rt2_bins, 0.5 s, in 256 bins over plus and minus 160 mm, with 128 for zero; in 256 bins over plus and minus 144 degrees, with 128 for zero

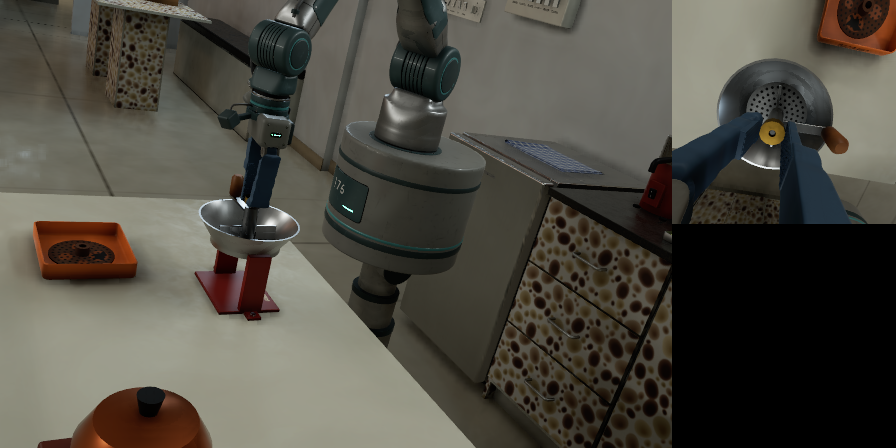R 526 250 180, 0 0 -100, -15 -99 0, 28. Camera 1035 1235 580, -54 -77 -35, -84 49 22

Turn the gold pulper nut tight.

0 121 135 128 128 128 79 255
